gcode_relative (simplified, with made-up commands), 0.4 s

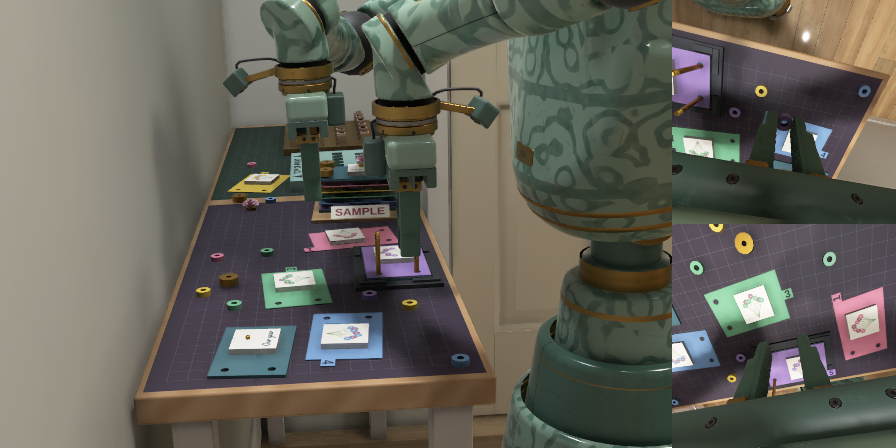R 449 62 113, -2 0 -100, -13 -99 1, 29. L 371 240 92, 0 -1 -100, 14 99 -1, 16. Base. Camera 589 1147 406, -15 -94 -30, -98 17 -5

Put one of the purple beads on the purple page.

T1 G91 G1 X33.7 Y-1.0 Z0.4
T2 G91 G1 X-23.5 Y-78.6 Z12.1 A0.1 B-0.2 C0.1 S11.8
